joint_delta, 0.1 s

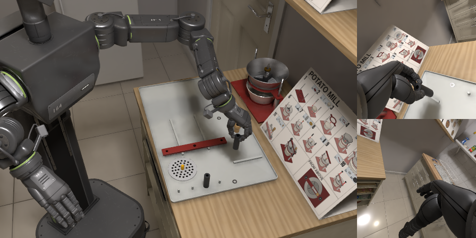R joints 142 87 -119 137 80 -80 51, 401 -299 318, 0 0 -100, 100 0 0, 81, tips 13 -10 103, 18 89 104, 3 90 105, -11 90 102, -24 88 86. L joints 81 52 -88 102 48 -72 73, 587 238 164, 1 -1 -100, -96 -27 -1, 13, tips 13 -27 104, 20 -52 105, 5 -53 105, -8 -35 48, -18 -35 43. Torso joints 776. Base. Camera 848 -521 1012, -38 60 -70, 84 54 0

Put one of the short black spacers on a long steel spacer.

R499500499500499500500500 L521555521485531489464487t500490497i499504498m500505498r500499499l500500500 B500500500
